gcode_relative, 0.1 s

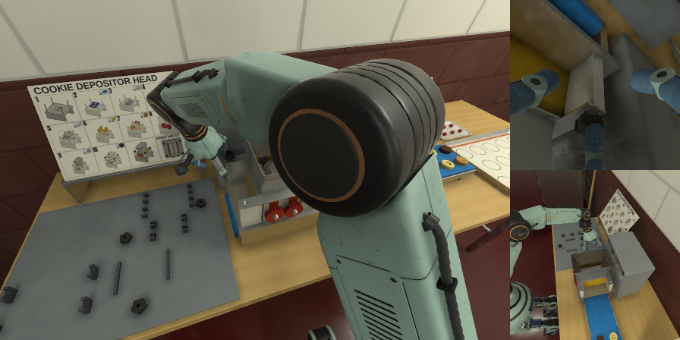R 533 159 1005, 24 -24 -94, 94 28 17, 61, tips 0 -42 146, 36 21 147, -29 16 145. Base. Camera 56 187 1437, 68 -21 -70, -29 -96 0

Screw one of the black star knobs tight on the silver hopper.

G91 G1 X9.4 Y-11.9 Z0.1 A0.0 B0.0 C0.0 S54.9
